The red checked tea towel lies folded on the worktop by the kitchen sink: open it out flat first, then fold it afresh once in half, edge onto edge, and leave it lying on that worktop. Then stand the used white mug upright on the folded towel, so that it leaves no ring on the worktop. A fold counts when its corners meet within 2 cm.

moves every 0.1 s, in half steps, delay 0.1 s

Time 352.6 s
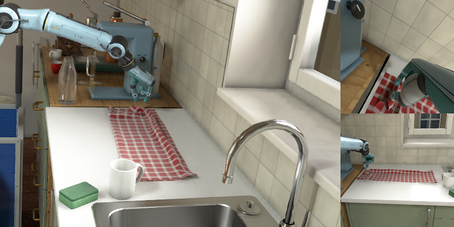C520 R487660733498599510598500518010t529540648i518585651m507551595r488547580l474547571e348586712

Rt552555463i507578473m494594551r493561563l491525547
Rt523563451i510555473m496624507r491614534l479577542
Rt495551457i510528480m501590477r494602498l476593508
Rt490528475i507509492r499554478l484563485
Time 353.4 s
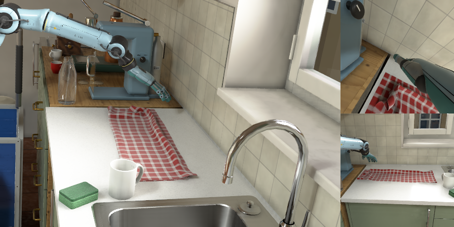C520 R487660733498599510598500518024t571615596i526650635m504664636r480657629l451637610e348586712

Rt464450501i497421507m503407450r508403452l521412474
Rt466459492i501456496m503461450r506445442l517437451
Rt477474491m501493478l510480460
Rt491490496i501495499l503498486
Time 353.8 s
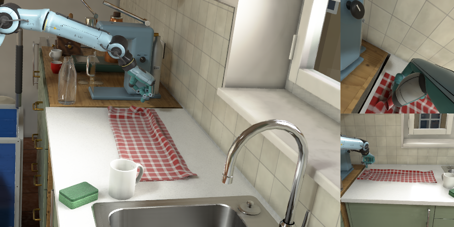C520 R487660733498599510598500518000t530557598i520561649m507552594r488548586l473546577e348586712

Rt496497497i501495499m500499497r500500493l501500494
R505502493494504498500t497498499i500498499m500500495
R516502485482510498500t498498499
R525504477472516496500
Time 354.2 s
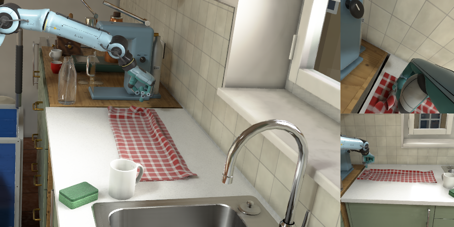C520 R488660732498600507599500517000t525552596i521555648m507552589r488548579l474546571e348586713

R530502475465520496500
R526502480470518495500i500502501
hold
hold
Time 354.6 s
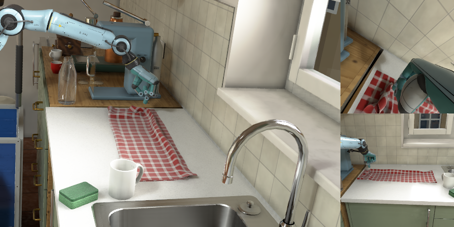C520 R492661728500600491600501507000t525552596i521556648m507552588r488548579l474546571e351588715

hold
hold
hold
R488510509510492502500
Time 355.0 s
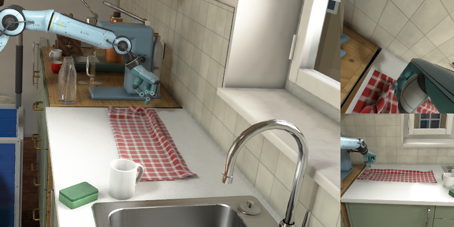C520 R493661728500599490600500506000t525552596i521556648m507552588r488548579l474546571e351588716

R479518516518484502500
R476526519523482502500
R479528516521484501500
R487530508515490501500
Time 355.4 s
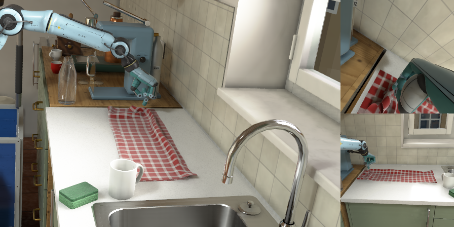C520 R490664731500600498599501514000t525552596i521556648m507552588r488548579l474546571e350587714

R491532501
R494530498
R497524497
R498518495
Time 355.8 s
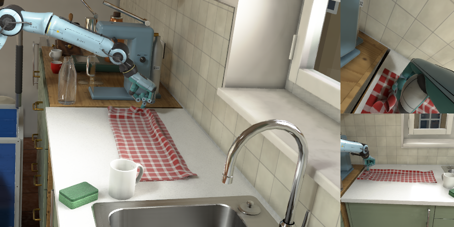C520 R489669731499600503599500517000t525552596i521556648m507552588r488548579l474546571e350588713

R498516493
R496516492
R496516492
hold
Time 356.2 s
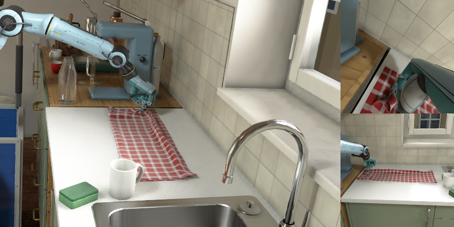C520 R489671730499600503599500517000t525552596i521556648m507552588r488548579l474546571e351588713

hold
hold
Ri499501500
hold
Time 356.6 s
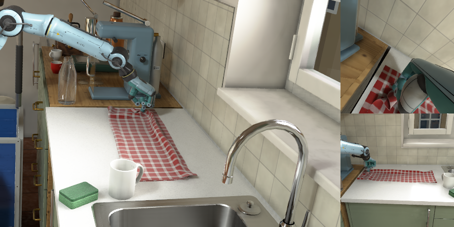C520 R489672730499600503599500517000t525552596i521556648m507552588r488548579l474546571e351588713

hold
Ri500502501
hold
R501500503503498499500
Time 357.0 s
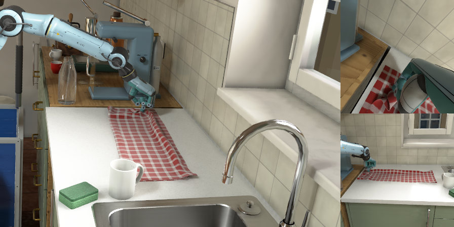C520 R489672730499600503599500517000t525552596i521556648m507552588r488548579l474546571e351588713

R505502508504496499500
R512502513506496500500
R515502516506494502500
R517500519506494502500
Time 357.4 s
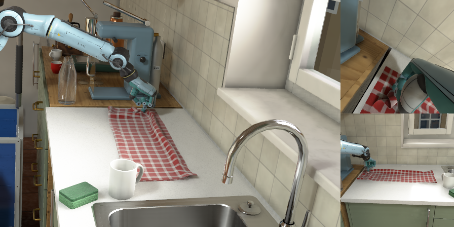C520 R490672731499600505598500519000t525552596i521556648m507552588r488548579l474546571e352589713

R517502519506492500500i499501500
R517502519508494501500
R517502517508494501500
R518502515508494501500
